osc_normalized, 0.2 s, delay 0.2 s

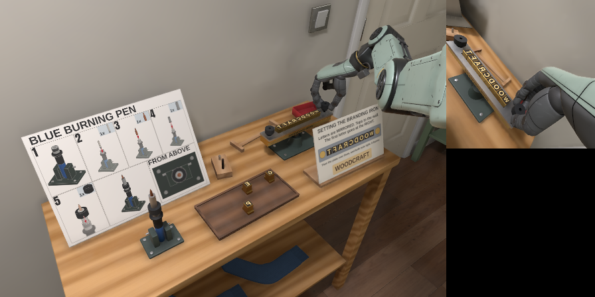R 759 -266 946, 0 0 -100, 80 60 0, 18, tips 20 35 148, 31 72 150, 8 73 149, -13 51 67. Base. Camera -63 294 1532, 75 -19 -63, -26 -96 -2

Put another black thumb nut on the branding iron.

[0.002, -0.002, 0.000, 0.002, -0.002, -0.218, 0.95, -0.001, 0.016, -0.006, -0.001, -0.005, -0.006, 0.002, -0.011, -0.006, 0.000, 0.000, 0.000, 0.000, 0.000, 0.000]
